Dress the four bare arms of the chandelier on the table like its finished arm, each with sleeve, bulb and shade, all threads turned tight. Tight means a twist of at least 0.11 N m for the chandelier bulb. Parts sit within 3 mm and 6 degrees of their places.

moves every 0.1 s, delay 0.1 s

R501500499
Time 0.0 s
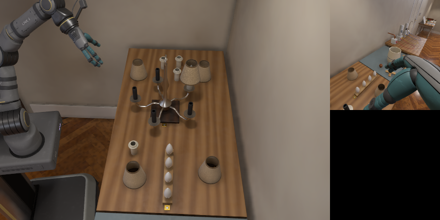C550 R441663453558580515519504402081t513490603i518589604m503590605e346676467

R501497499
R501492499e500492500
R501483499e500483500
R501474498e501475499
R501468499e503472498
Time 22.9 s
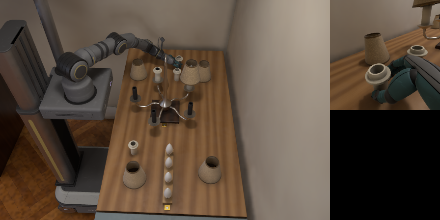C550 R521784587570561538547500412032t513516604i518561605m503561605e441713536

Rt500504500m500496500
Rt500504500i500497500m500496500
Rt500501500i500501500m501500500
Rt500507498i500497499m500499499
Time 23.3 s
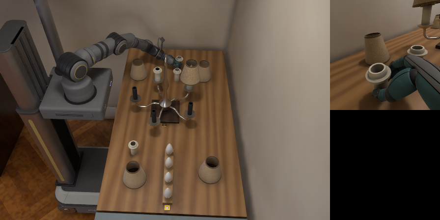C550 R521784587570561538547500412026t513519605i518558605m503558605e441713536

Rt501513497i500493499m500497499
Rt501516496i500490498m500495498
R500498499m500494498
R500494499t501515496i499490497m500493498
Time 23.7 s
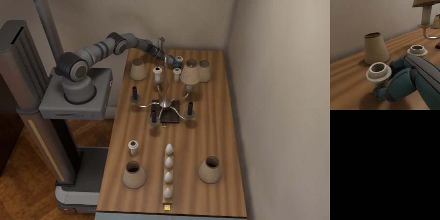C550 R521784587570561538547500412024t513521604i518557605m503558605e441713536

R501487499i499490497
R503475496
R506463491500502500500
R511451484500504500500
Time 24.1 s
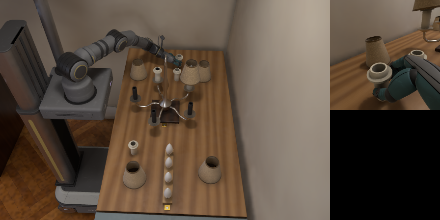C550 R521779586570561538547500412023t513521604i517557605m503557605e442709536

R515444477500506500500
R519441471500506500500
R520442466500507500500
R522444463500507500500
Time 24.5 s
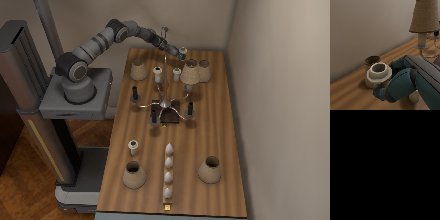C550 R526761579572560534542500409023t513521604i517557605m503557605e445693532

R522446460500507500500
R522448458500506500500
R522450455500506500500
R522452453500506500500e497466475
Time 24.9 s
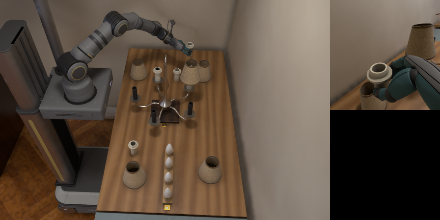C550 R533745567574560529536501407023t513521604i517557605m503557605e446678524

R522454451500505500500
R521456448500505500500
R520458446500504500500
R520461444
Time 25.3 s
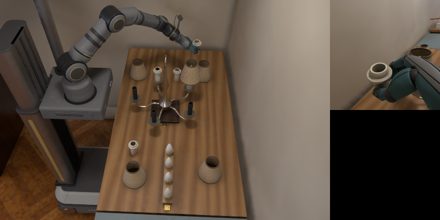C550 R540729551576560524530501405023t513521604i517557605m503557605e446667515

R519463442500502500500
R518466440
R516468438
R514472436
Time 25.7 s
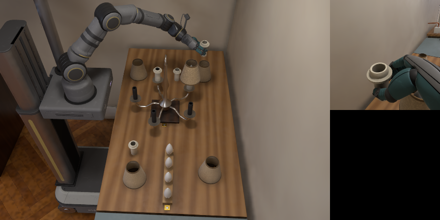C550 R547715530577560522528501404023t513521604i517557605m503557605e443659505

R512475435500499500500
R509479433499497500500
R505483431500495500500
R500489430500494500500
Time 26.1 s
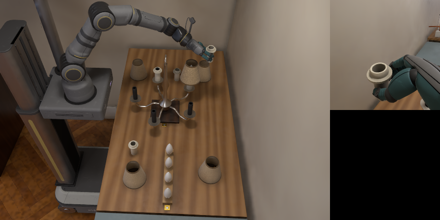C550 R551708511576560523529500404023t513521604i517557605m503557605e439652496

R495495429500492500500
R487504432500489499500
R480513437500487499500
R473523450500486500500
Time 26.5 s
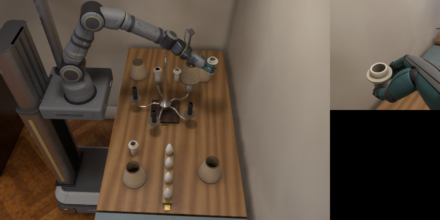C550 R549706485574560531539500408023t513521604i517557605m503557605e433647487

R470531463500487502500e487495471
R469537475500487502500e491499465
R468544484500488501500
R469549491500488500500
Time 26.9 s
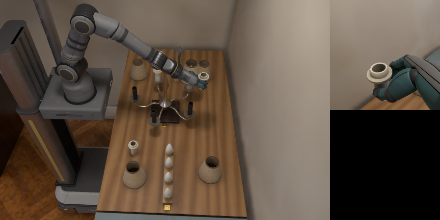C550 R539717473568561542552500415023t513521604i517557605m503557605e428645478

R475550498501490500500
R483545501501493500500t500515496
R491535502
R496524501500498500500
